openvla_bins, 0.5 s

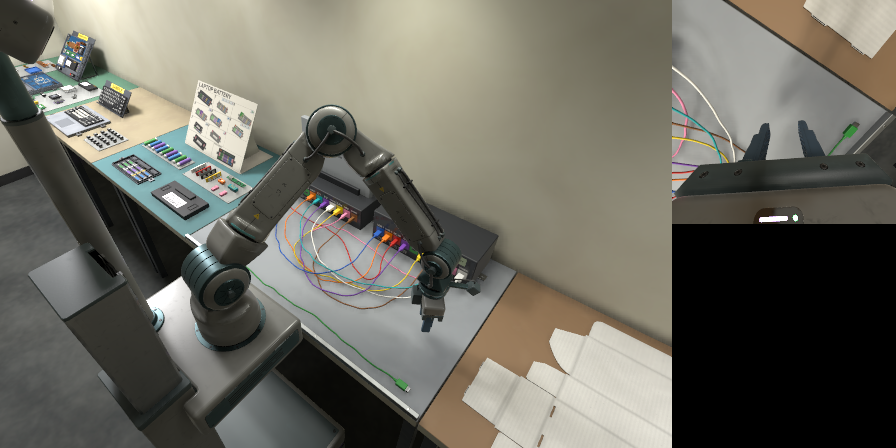R 226 242 948, 1 75 66, -10 66 -75, 40. Base. Camera 890, -1 -75 -66

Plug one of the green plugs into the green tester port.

102 173 79 127 184 178 92 128 128 128
